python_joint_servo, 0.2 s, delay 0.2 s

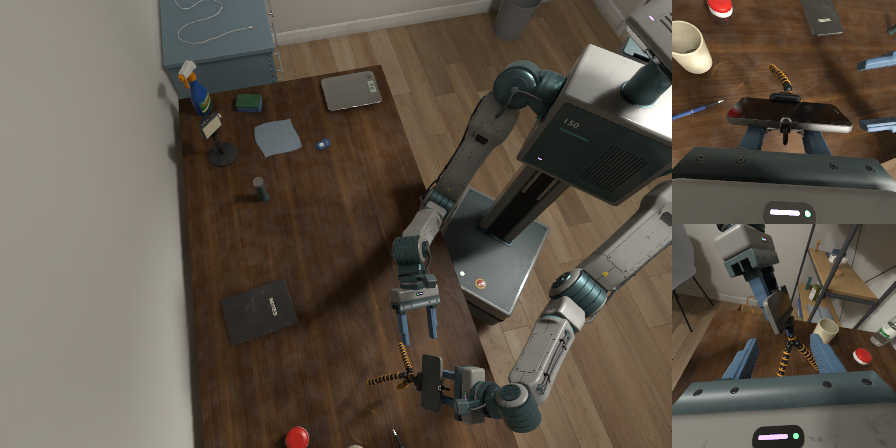R joints 29 4 103 -139 75 -47, 718 -144 269, 70 58 -41, 70 -65 28, 66. L joints 60 -15 50 27 -94 -39, 788 -57 238, 10 -60 -79, -85 -46 24, 42. Torso joints 727. Camera 951 -228 1264, -35 -23 -91, -54 84 -1
right.servo_j([0.510, 0.071, 1.799, -2.429, 1.310, -0.812])
right.gripper.move(0.066)
left.servo_j([1.051, -0.262, 0.868, 0.479, -1.648, -0.677])
left.gripper.move(0.042)
torso.move(0.727)

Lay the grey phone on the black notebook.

right.servo_j([0.559, 0.069, 1.774, -2.428, 1.417, -0.468])
right.gripper.move(0.077)
left.servo_j([1.055, -0.256, 0.857, 0.487, -1.630, -0.984])
left.gripper.move(0.032)
